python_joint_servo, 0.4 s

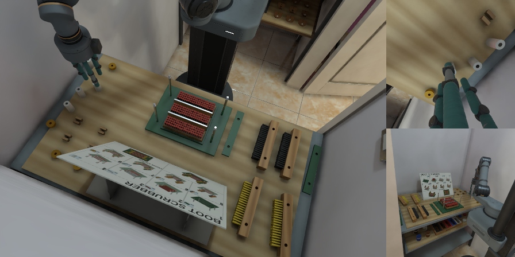R joints 5 38 37 92 -16 59 -139, 507 -291 85, -1 0 -100, 98 -18 -1, 44. Torso joints 756. Base. Camera 887 205 838, -40 -11 -91, -37 93 5
arm.servo_j([0.091, 0.668, 0.647, 1.613, -0.281, 1.038, -2.426])
arm.gripper.move(0.044)
torso.move(0.756)
base.move(0.000, 0.000, 0.000)

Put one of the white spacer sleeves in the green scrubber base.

arm.servo_j([0.087, 0.667, 0.669, 1.608, -0.275, 1.014, -2.413])
